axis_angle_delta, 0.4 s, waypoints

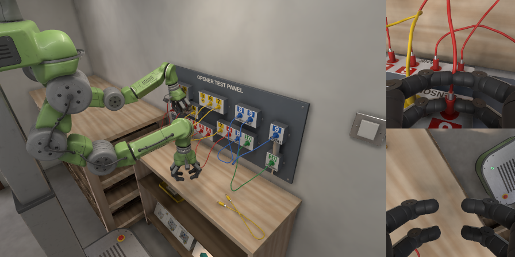R 403 -283 93, -1 0 -100, -87 49 0, 24, tips 19 -20 131, 18 20 130, -18 20 130, -18 -20 131. L 650 26 210, 16 -22 -96, -4 97 -22, 0, tips 19 7 128, 18 -4 128, -18 -11 130, -18 11 130. Base. Camera -51 -914 805, 54 67 -51, 76 -65 -6

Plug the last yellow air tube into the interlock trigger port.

right position: -0.1 0.0 0.1; rotation: 0.52 0.67 -0.53 0.3; gripper: 2.4; thumb: 0.0 0.0 0.0; index: 0.0 0.0 0.0; middle: 0.0 0.0 0.0; ring: 0.0 -0.1 0.0
left position: -4.2 0.7 2.5; rotation: 0.72 -0.59 -0.37 0.4; gripper: 2.4; thumb: 0.0 1.3 0.3; index: 0.0 -1.5 0.2; middle: 0.0 -0.8 0.1; ring: 0.0 0.8 0.1
base: 0.0 0.0 0.0
